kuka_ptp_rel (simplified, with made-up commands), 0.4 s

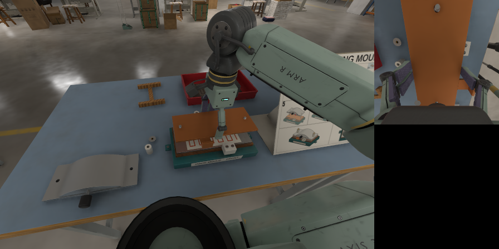R joints 95 108 -59 124 -57 103 -52, 521 -145 958, 0 1 -100, -100 0 0, 104. Torso joints 556. Base. Head -10 48. Camera 234 -14 1284, 66 -12 -74, -17 -98 0

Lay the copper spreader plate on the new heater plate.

PTP_REL {A1 0.07, A2 -0.19, A3 -0.19, A4 0.37, A5 -0.21, A6 -0.21, A7 0.12}
GRIP(91.8)
